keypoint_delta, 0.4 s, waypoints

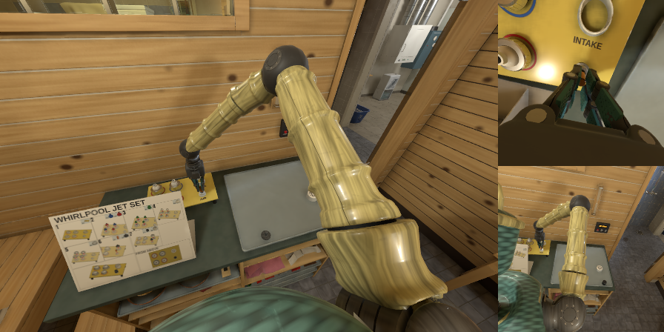R -255 633 596, 0 100 0, 96 0 28, 11. Base. Head -22 40. Camera 753, 0 64 77, 100 0 0

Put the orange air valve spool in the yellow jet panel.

R501517500510501504490501498 B500500500 E501500
